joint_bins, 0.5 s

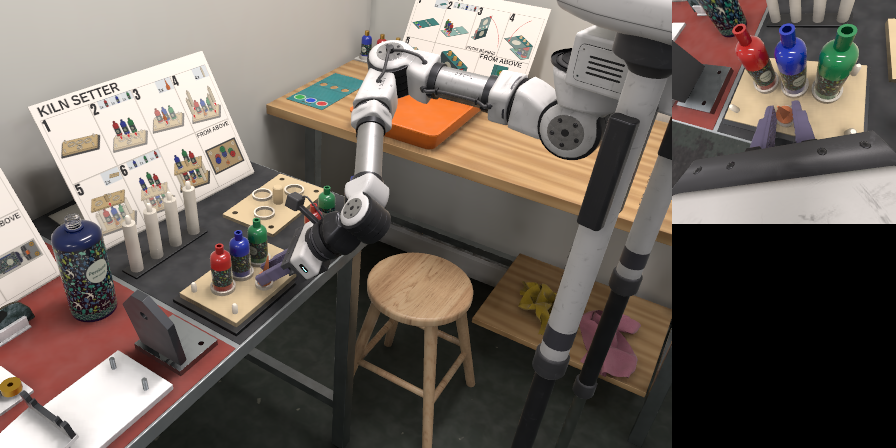R joints -5 93 -111 124 -150 83 109, 551 439 851, 65 42 -64, 55 -84 1, 23. Torso joints 631. Camera -136 999 1564, 56 -60 -57, -72 -69 3

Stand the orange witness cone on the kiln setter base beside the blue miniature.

130 129 139 116 163 115 107 0 128
